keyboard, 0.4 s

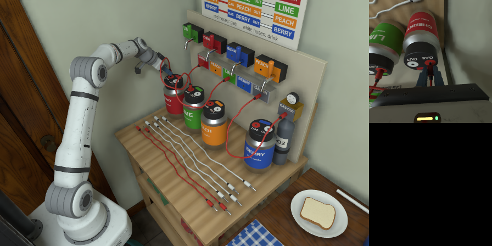R -144 709 1165, 51 81 30, -52 0 86, 14. Base. Camera 966, -6 67 74, 100 9 0

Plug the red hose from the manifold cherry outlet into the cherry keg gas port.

> f5 x14
